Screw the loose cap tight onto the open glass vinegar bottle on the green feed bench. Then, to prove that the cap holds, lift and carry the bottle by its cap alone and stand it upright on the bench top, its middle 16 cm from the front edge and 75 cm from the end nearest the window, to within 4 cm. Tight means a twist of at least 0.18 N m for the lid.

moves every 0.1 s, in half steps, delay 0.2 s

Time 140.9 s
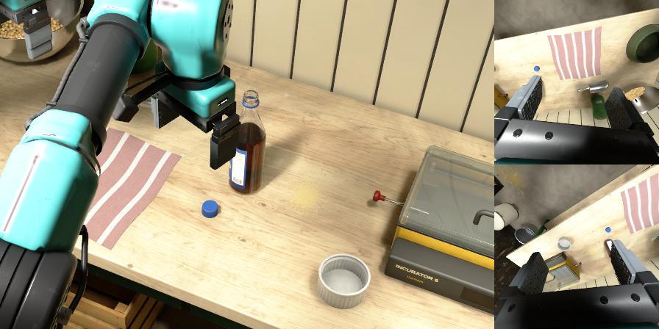C547 R489694437500600500428500570094 L421702499500600500428500570094

hold
R501512510500498500500 L508510498494496499500
R503532524500496500495 L522528496486492497500
R504556543500494500500 L539548496476486494500
R505574557500490500495 L554564493465478490500
R507590567500486500500 L566576495457470488500
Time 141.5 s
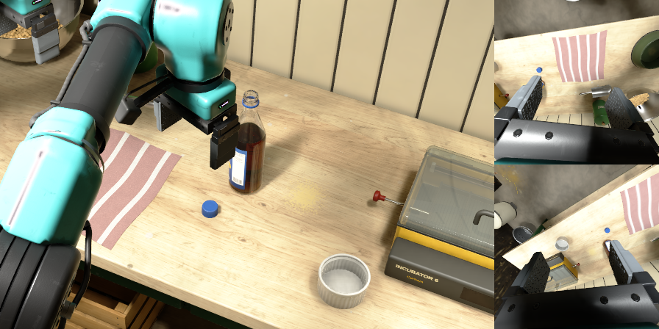C547 R489701442500600500427500568089 L425708498503599490424509565094

R507594572500482500495 L572580493452464488500
R506594574500480500500 L574580497449460488500
R506596574500480500494 L578580503447458489500
R507596572501478498500 L580576512447454489500
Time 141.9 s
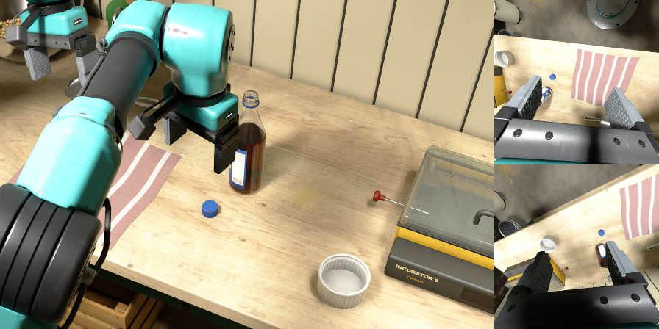C547 R490718456499600500420500559079 L438723497516592463414531541094

R507596572501478498494 L579574518446450491500
R506596574502478501500 L578570529444448490500
R506598574502478501495 L577570539443446492500
R507598572501480498500 L573568551444444495500
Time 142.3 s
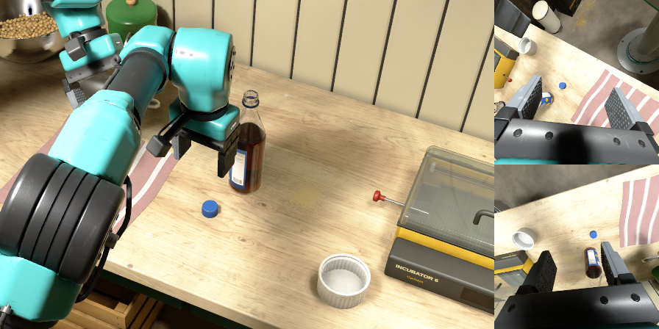C547 R492742474500600500410500544067 L458742500543566438412545486094

R508600570501480498497 L565568560446442495500
R506600565500482500500 L556566569447444496500
R506600565500486500500 L550568575447446496500
R504600559502490501500 L539564578452448497500
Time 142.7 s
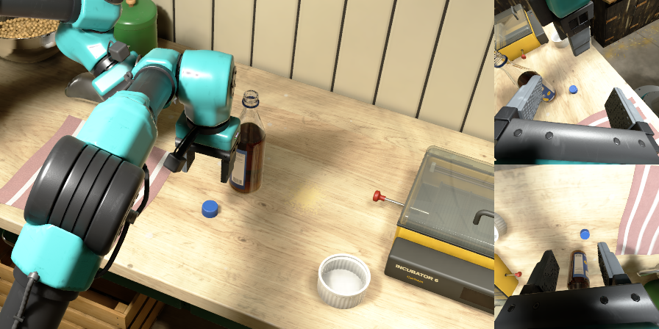C547 R493764489500600499405500530059 L472757513571538441430531435094

R505598550502494501500 L529560577456452497500
R505582537 L520550563464462499500
R503562524 L513538548473474499500
R501536512501500498500 L505520528485484499500
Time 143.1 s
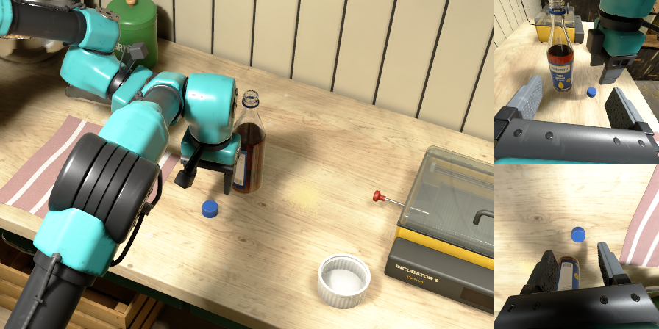C547 R494783499499600500403499525059 L478769527588522458455508411094

R500516504 L501510512
hold
hold
L500498500
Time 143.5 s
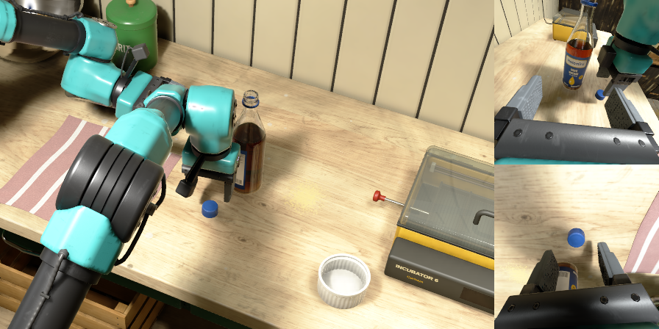C547 R494789502500600500403500525059 L479773532592517465465500407094

hold
hold
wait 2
R499520497500500500493
R498542495500500500487
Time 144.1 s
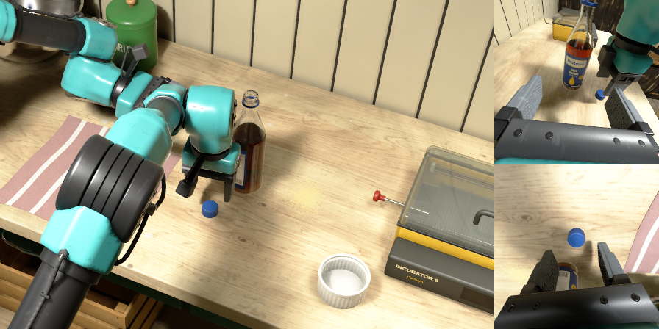C547 R494789502500600500403500525059 L479772533592517465464500407094

R500552496
R501546498
R501538498
R500526500
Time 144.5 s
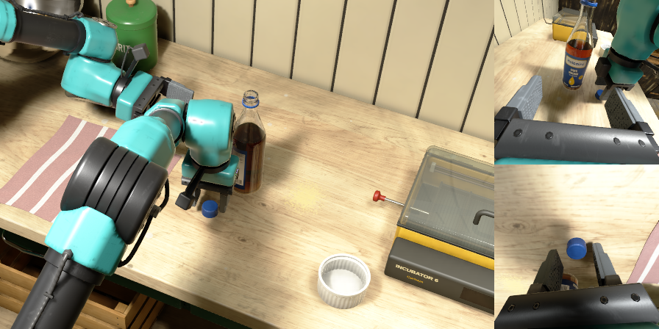C547 R494798501500600500403500525046 L479772533592517465464500407094

R500514500
hold
hold
R498500499500500500460
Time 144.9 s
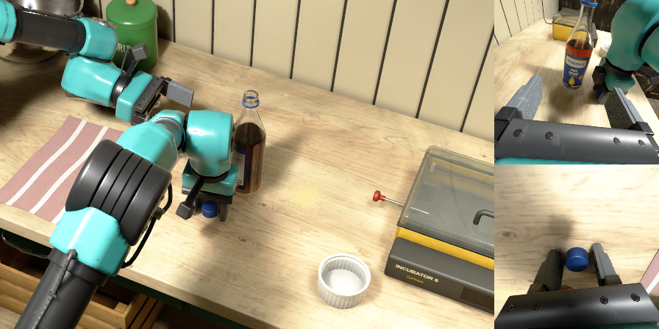C547 R494803501500600500403500525046 L479772532592517465464500407094

R498500499500500500460
R500500500500500500460
hold
hold
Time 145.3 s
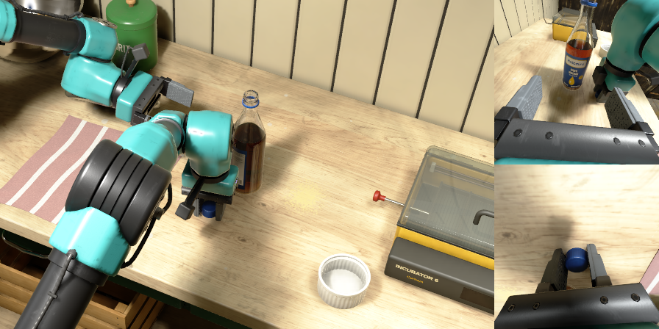C547 R494803501500600500403500525031 L479772532592517465464500407094

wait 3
R500474500 L505498498
R503444499500498500500 L509498496
R510414499500486500500 L510500494
R520398497500472500500 L510502494
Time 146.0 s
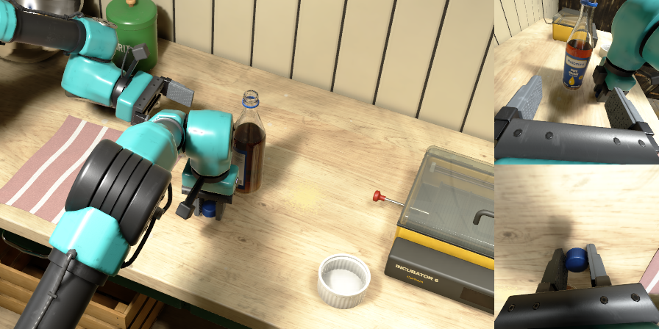C547 R494801501500600500403500525031 L480772532592517465464500407094

R523394495500446500500 L512500495
R525398495500424500500 L515500494
R524412497498414499500 L517500493
R522422496498412499500 L520500493
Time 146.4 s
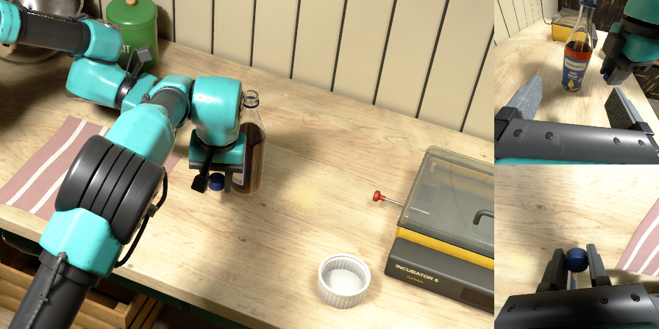C547 R498780500500600501400500502031 L482772531592517465464500407094

R521426495500412500500 L521500491
R521428495500412500500 L522502489
R520430497498410499500 L522504489
R522432496498412499500 L520504493
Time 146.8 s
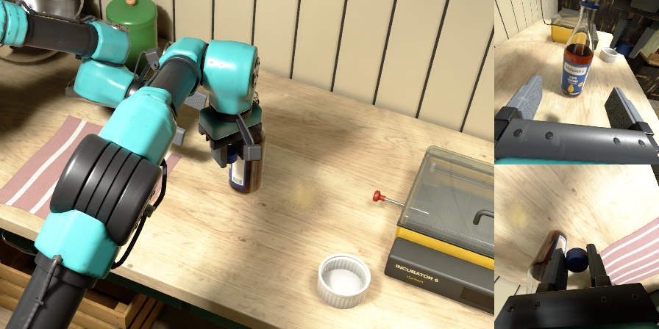C547 R503760499500600500425500434031 L487772529592517465464500407094

R525432495500412500500 L517502493
R531432494500412500500 L517502493
R541430492500410500500 L517502493
R550434491500414500500 L515502494
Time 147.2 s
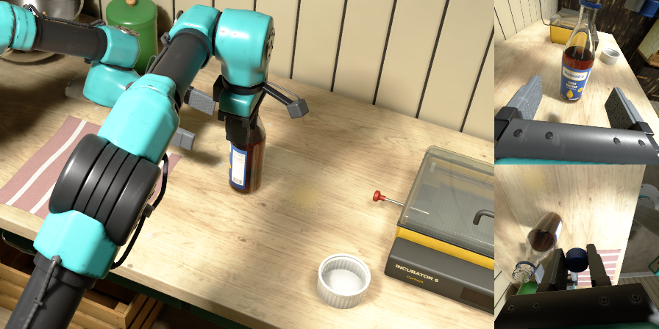C547 R508745498500600500482500402031 L491773527592517465464500407094

R561450488500430500500 L510502494
R567470486498448499500 L506502497
R568484487498460499500 L508502498
R559498489500478500500 L507502499
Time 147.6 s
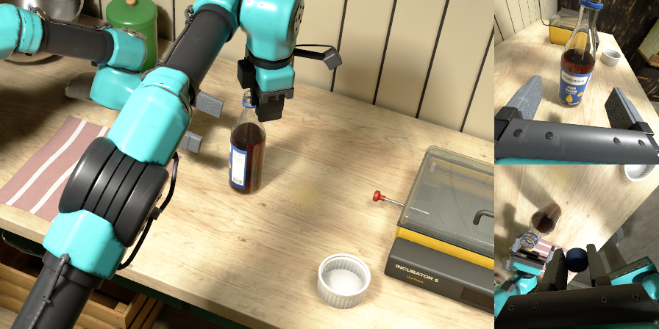C547 R520732496500600500538500407031 L494774526592517465464500407094

R546510491500492500500 L505500498
R525510495
hold
L500500500
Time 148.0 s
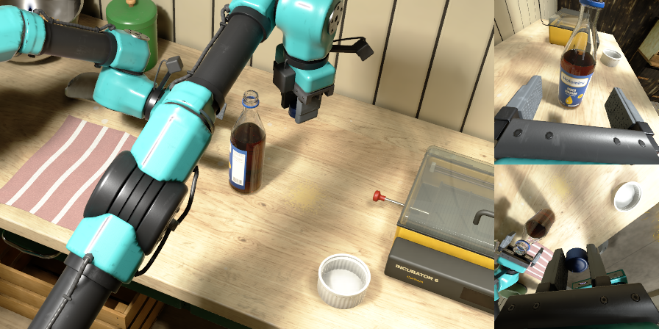C547 R530731494500600500551501414031 L495774526592517465464500407094

hold
hold
hold
R500500500
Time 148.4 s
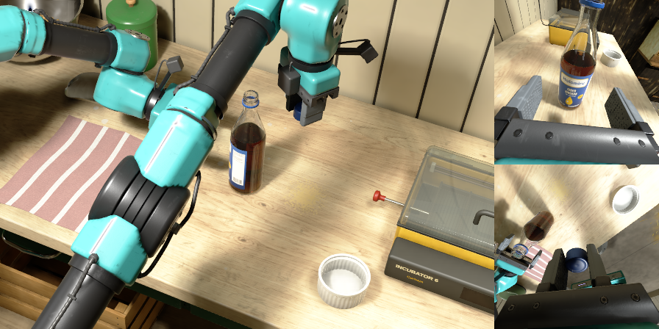C547 R531732493500600500551500414031 L495774526592517465464500407094

hold
L500502500
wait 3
L515504494
L533510486
L553514478
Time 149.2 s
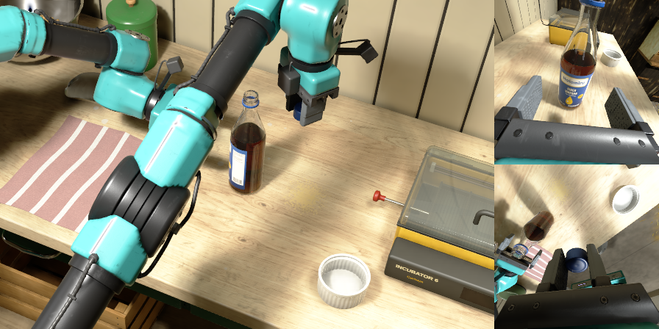C547 R531732493500600500551500414031 L496774526592517465464500407094

L560516478500500500491
L554514479
L542510482500500500494
L532506488
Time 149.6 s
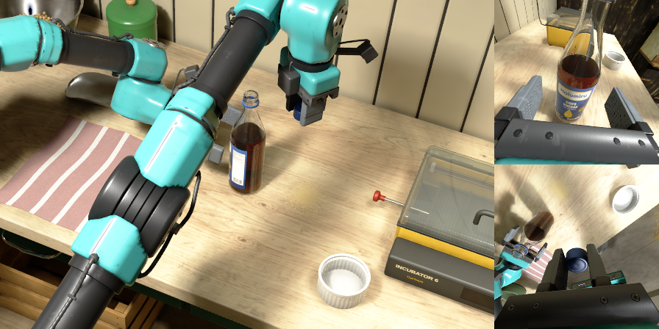C547 R531732493500600500551500414031 L507777521592517465464500407085

L524504490
L512502495
hold
hold
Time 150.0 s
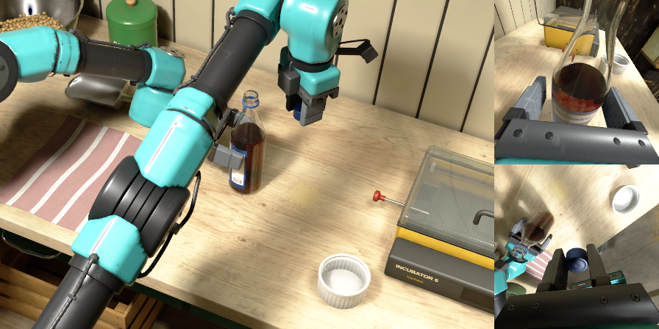C547 R531732493500600500551500414031 L513778519592517465464500407083

L500500500500500500460
L500500500500500500460
L500500500500500500460
L500500500500500500460
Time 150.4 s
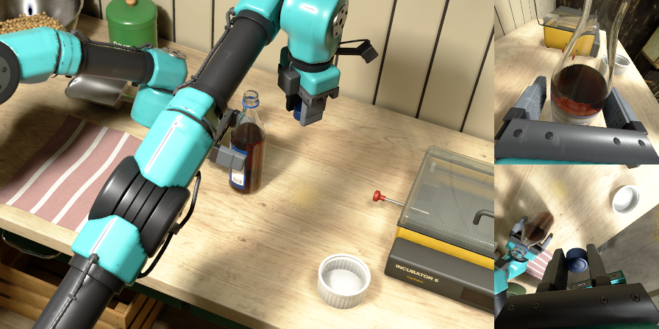C547 R531732493500600500551500414031 L513779519592517465464500407074

L500500500500500500490
L500500500500500500490
L500500500500500500490
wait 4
L506486494
L512474486
